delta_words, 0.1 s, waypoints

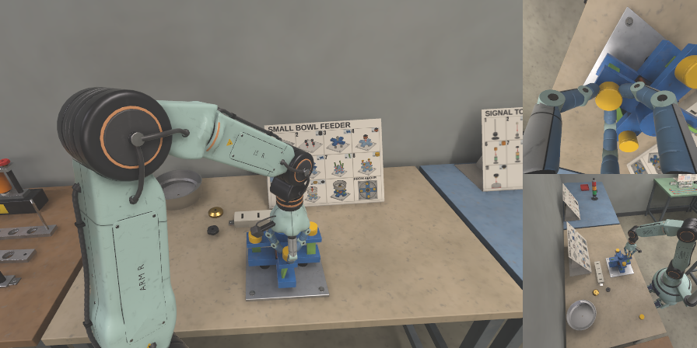R 42 576 535, 0 100 0, -7 0 100, 29, tips 0 -24 146, 19 11 146, -19 11 146. Base. Camera 718, -3 54 84, 100 5 0

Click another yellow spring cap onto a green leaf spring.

R up 1 tipaway 0 open 5t500497500i503502500m497502500 B500500500
